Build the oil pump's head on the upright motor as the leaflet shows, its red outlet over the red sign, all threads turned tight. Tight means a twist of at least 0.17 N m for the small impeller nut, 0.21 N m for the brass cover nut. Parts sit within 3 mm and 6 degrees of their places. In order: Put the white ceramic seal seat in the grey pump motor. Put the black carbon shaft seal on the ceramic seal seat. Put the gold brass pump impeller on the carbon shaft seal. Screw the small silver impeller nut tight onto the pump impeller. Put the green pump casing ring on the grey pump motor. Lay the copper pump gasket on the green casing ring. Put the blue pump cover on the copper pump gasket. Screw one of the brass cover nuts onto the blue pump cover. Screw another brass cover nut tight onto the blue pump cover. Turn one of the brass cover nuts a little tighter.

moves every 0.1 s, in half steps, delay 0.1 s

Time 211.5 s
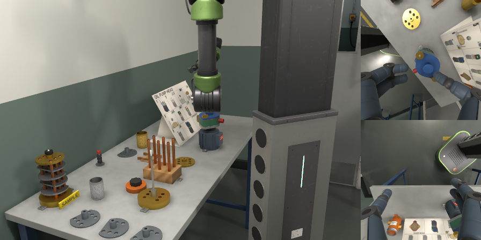C518 R619595660500600500465500406120t500431645i512568647m488568646e627567563 L526582624501600500455500589044t500531629i512470630m488469630e523567534

hold
hold
L501500498
hold
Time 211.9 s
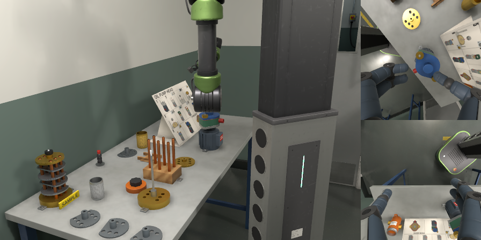C518 R619595660500600500465500406120t500431645i512568647m488568646e627567563 L526582624501600500455501589044t500531629i512470630m488469630e523567534

hold
L501500498
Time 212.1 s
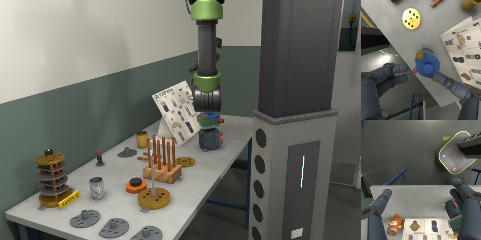C518 R619595660500600500465500406120t500431645i512568647m488568646e627567563 L526582625501600500455501589044t500531629i512470630m488469630e523567534

done
